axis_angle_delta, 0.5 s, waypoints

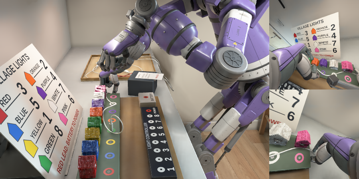R 529 148 34, 0 0 -100, 89 -45 0, 8, tips 15 31 124, 15 63 125, 7 44 74, -10 40 66. L 501 317 189, 10 -14 -99, -81 -58 0, 13, tips 17 -27 106, 17 -67 107, 6 -43 74, -10 -41 66. Base. Camera 469 1103 465, -4 -92 -40, -100 5 -1

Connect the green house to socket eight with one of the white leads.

right position: 0.1 0.1 -0.4; rotation: 0.41 -0.79 -0.46 0.1; gripper: 0.8; thumb: 0.0 0.0 0.0; index: 0.0 0.0 0.0; middle: 0.0 0.0 0.0; ring: 0.0 0.0 0.0
left gripper: 1.2; index: 0.0 0.0 0.0; middle: 0.0 0.0 0.0; ring: 0.0 0.0 -0.1
base: 0.0 0.0 0.0
